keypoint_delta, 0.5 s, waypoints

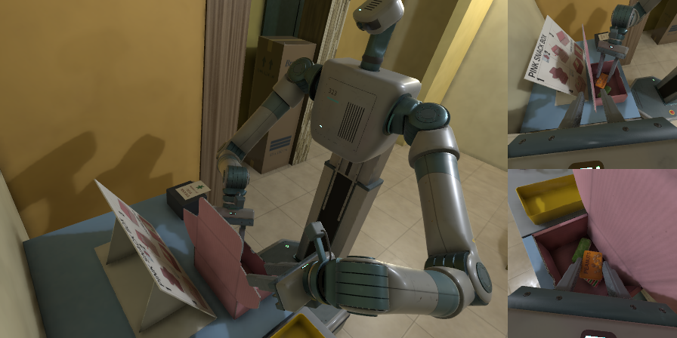R 17 724 572, 2 81 -59, -100 0 -3, 51. L 87 532 398, -45 71 54, 77 0 64, 40. Base. Camera 1595, 7 55 83, 99 -13 0

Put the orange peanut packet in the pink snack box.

R500510501490501501510501501 L500500500500500500500500500 B500500500
